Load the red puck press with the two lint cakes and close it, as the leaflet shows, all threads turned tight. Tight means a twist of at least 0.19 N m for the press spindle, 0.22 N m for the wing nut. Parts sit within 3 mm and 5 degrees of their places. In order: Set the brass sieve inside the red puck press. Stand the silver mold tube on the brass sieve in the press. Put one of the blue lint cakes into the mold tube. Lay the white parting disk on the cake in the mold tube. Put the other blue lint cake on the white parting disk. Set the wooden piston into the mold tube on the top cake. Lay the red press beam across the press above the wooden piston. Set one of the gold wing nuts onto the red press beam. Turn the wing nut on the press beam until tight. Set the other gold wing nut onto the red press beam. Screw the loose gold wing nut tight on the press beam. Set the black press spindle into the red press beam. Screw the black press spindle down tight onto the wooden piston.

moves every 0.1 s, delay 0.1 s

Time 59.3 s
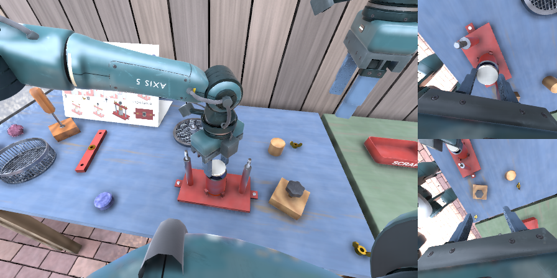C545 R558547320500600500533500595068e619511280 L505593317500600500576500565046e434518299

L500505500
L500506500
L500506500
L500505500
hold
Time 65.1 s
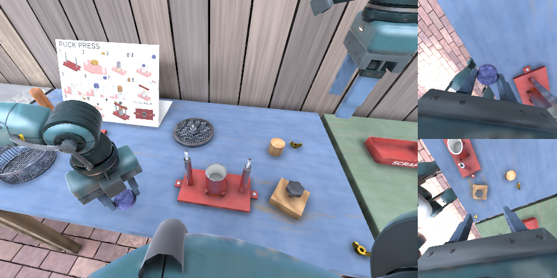C545 R558547320500600500533500595068e619511280 L454596298499600500576500565044e385520273

L550486502
L550488508e544489529
L550491515
L548493520
L546495524
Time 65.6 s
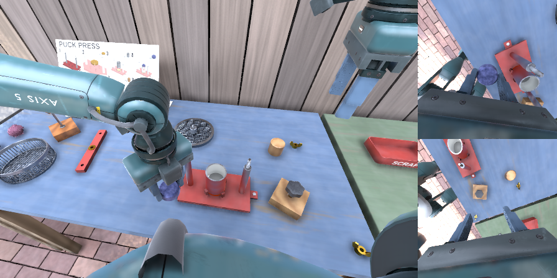C545 R558547320500600500533500595068e618511280 L481590301499600500576501565044e407515289

L542498528
L539499529
L535500527
L526500521
L516500514
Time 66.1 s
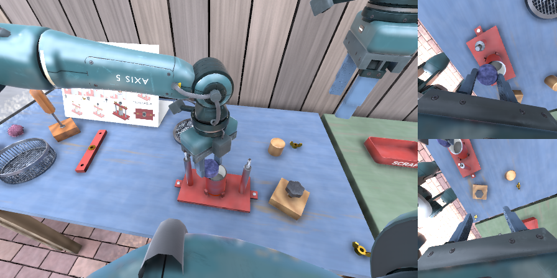C545 R558547320500600500533500595068e618511280 L502589315500600499576501565044e428518298

L507500507
hold
L500500500501500500500
hold
hold
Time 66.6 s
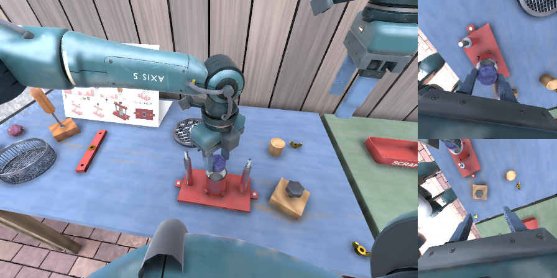C545 R558547320500600500532500595068e619511280 L505589317500600500576500565044e433519299

hold
L500502500
L500505500
L500506499
L500506499
L500505500
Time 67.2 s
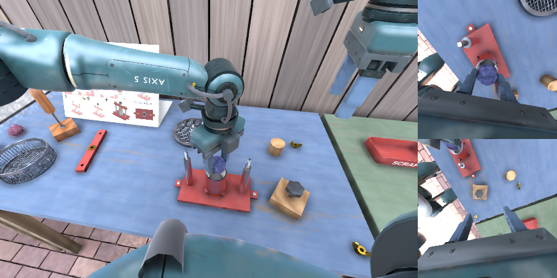C545 R558547320500600500533500595068e619511280 L505591317500600500576500565044e433520299

L500505500
L500505500
L500506499e501500500
L500506500e501500500
L500505500e500500500
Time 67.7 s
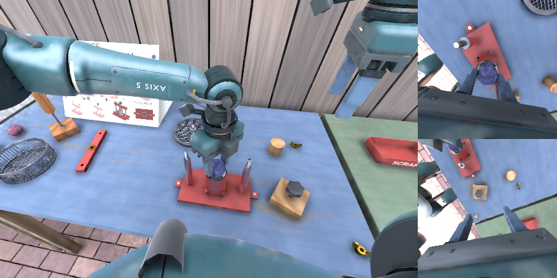C545 R558547320500600500533500595068e619511280 L505594317500600500576500565044e434521299

L500505500
L500506500
L500506500
L500505500
hold
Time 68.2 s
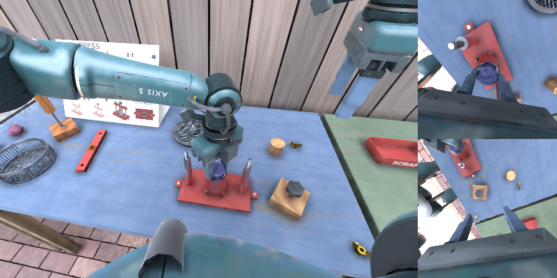C545 R558547320500600500533500595068e619511280 L505597317500600500576500565044e434522300

L500501500500500500513
hold
hold
hold
hold
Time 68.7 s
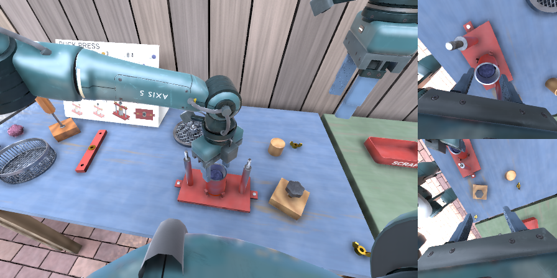C545 R558547320500600500533500595068e619511280 L505597317500600500576500565057e434522300

hold
R500507505500500500497 L499490500
R500516511 L497479500
R500527518 L489467498
R500536524 L480461494
R500542528 L467463491
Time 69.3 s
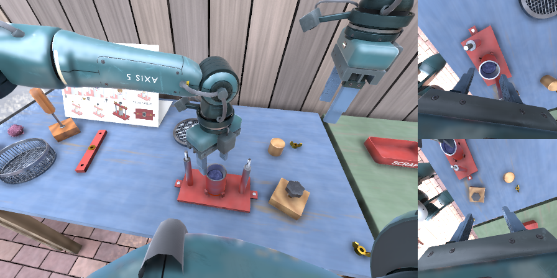C545 R558556326500600500532500595065e618513282 L502587316500600500576500565057e431518298

R500544529e494506514 L457470489
R500545530e492505515 L451476487
R500544530e491510518 L449479486
R501544530e491516520 L448480486499500500500
R500544530 L448480487
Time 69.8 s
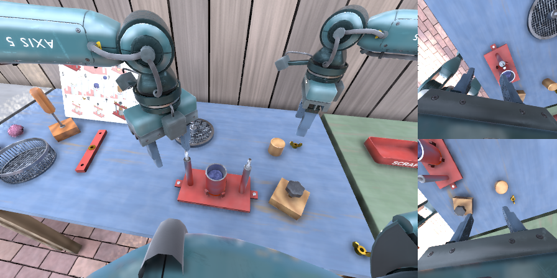C545 R558580341501600499532500595065e614517290 L478572310500600501576499565057e409510288

R500542529 L448481486
R500538526 L449480486e460500462
R500528520 L448480487e463500459
R500518513 L448480486
R500508506 L448480486
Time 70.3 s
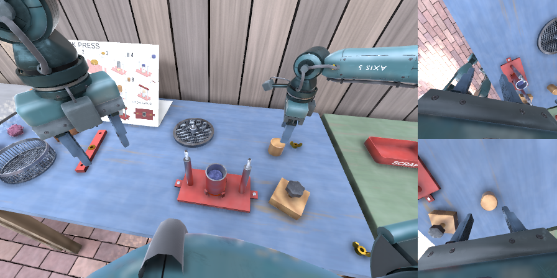C545 R558599354501600500532500595065e608524300 L450562303500600501576499565057e386510269

R500503502 L449480487
L448480487
L449480487
L450481487499500500500e485511464
L454483489e489509469
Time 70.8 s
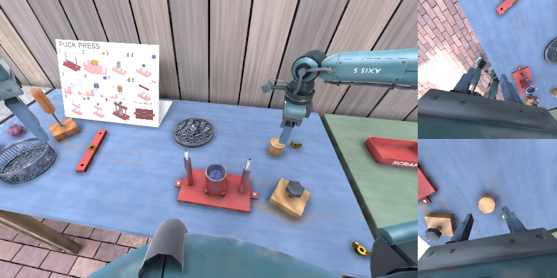C545 R558600355501600500532500595065e607525301 L423551296500600500576500565057e372516247

L466487492
L478492495
L489496498
L496498499
hold
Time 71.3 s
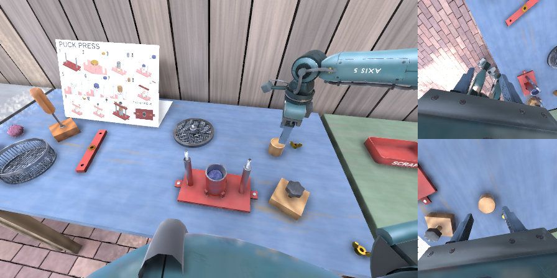C545 R558600355500600500532500595065e607525301 L410546292500600500576500565057e368520237

hold
R499508500
R498517501
R498523501
R499524501500500501500
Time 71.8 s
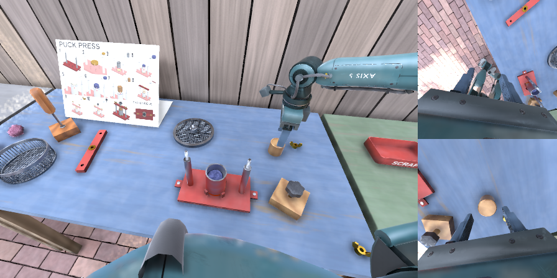C545 R558605355501600500532500595065e606526302 L410546292500600500576500565057e368520237

R500522500
R500517500e500511502
R499510500e500508501
Re501505500
L500500500
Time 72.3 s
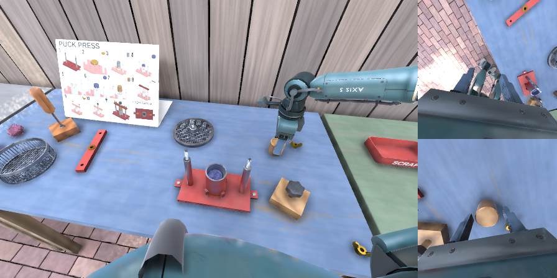C545 R557614355500600500532500595065e606530304 L410546292500600500576500565057e368520237

R501499500500500500475
hold
hold
hold
hold
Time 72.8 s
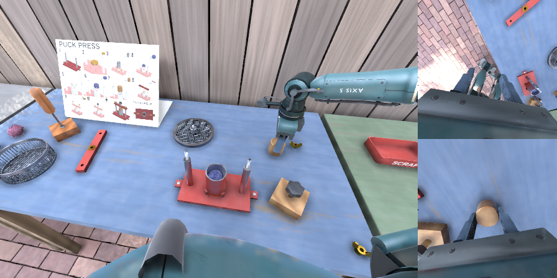C545 R557614355500600500532500595046e606531304 L410546292500600500576500565057e368520237

hold
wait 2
R499492500
R497483500
R487473500
R474469499
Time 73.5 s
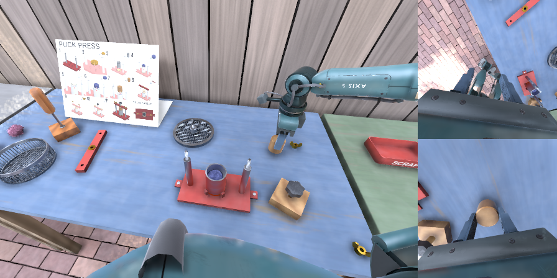C545 R557609355500600500532500595046e606530303 L410546292500600500576500565057e368520237

R463469499500500499500
R457474498e474483516
R453476496
R453478492
R455480485
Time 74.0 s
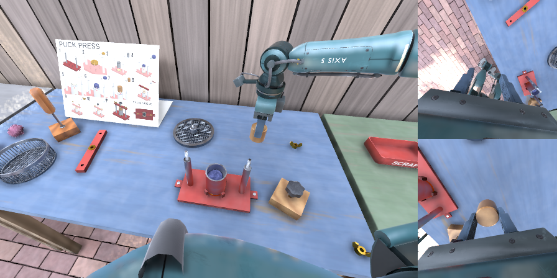C545 R535594354500600500532500595046e596522310 L410546292500600500576500565057e368520237

R457483478
R460486470
R464489465501500500500e481486504
R469493460e484486502
R474496456500500500500e484489502
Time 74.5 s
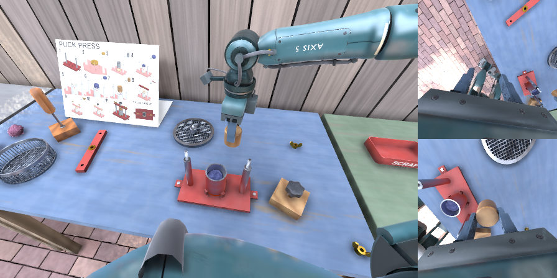C545 R514587339500600501532499595046e584516314 L410546292500600500576500565057e368520237

R479498456e487491501
R484499459
R489500469
R493500480
R496500491
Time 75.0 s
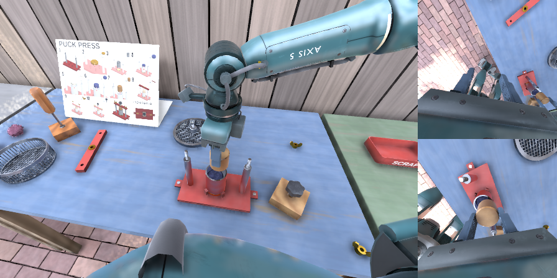C545 R505585319500600500532500595046e578511314 L410546292500600500576500565057e368520237

hold
R500500500
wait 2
R500502500
R499504500
R499505500
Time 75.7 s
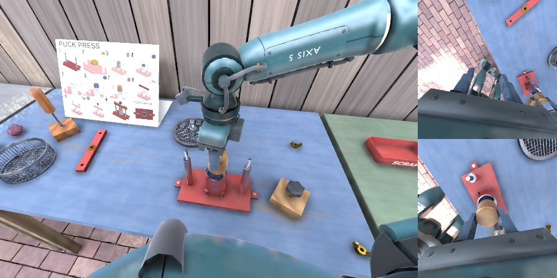C545 R504586317500600500532500595046e577511315 L410546292500600500576500565057e368520237

R499505501
R499505501
R499505500
R499505500
R499505500500500499500
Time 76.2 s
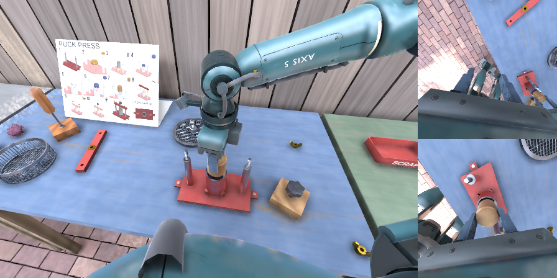C545 R503589318500600500532500595046e576512315 L410546292500600500576500565057e368520237

R500505500
R500505500
R500505500
R500506500
R500506500
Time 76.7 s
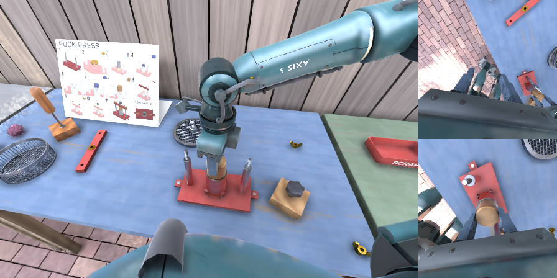C545 R503591318500600500532500595046e575513316 L410546292500600500576500565057e368520237

R500505500
R500504500
R500505500
R500505500
R500504500
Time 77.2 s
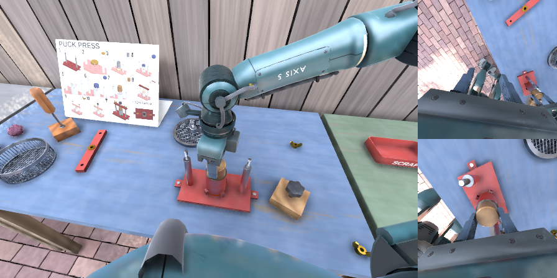C545 R503594318500600500532500595046e574515317 L410546292500600500576500565057e368520237

R500502500
R500502500500500500514
hold
hold
hold
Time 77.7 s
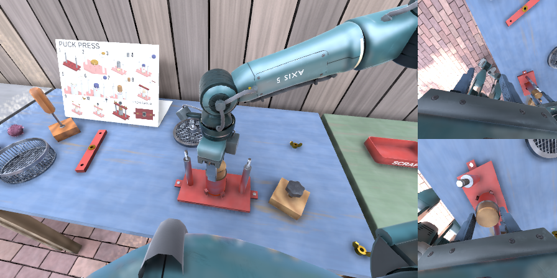C545 R503596317500600500532500595058e574515317 L410546292500600500576500565057e368520237

hold
hold
R500490500 L498506506500493500489
R501479500 L497514514500485500500
R505466500e511481490 L495523523500476500500
R511458500 L493529529500468500500
